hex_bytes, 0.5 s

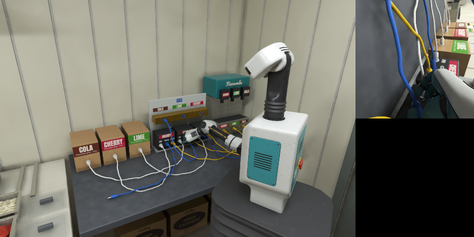R 65 709 1428, -29 66 69, -88 9 -46, 13, tips 17 27 107, 17 66 107, 6 43 72, -10 40 66, -21 39 59. Base. Camera 753, 0 35 94, 100 0 0

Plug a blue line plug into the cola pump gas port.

62D8385427A47D77EBDEF80180E8007FF7EA8088007FE8188008008008008008007FC802800
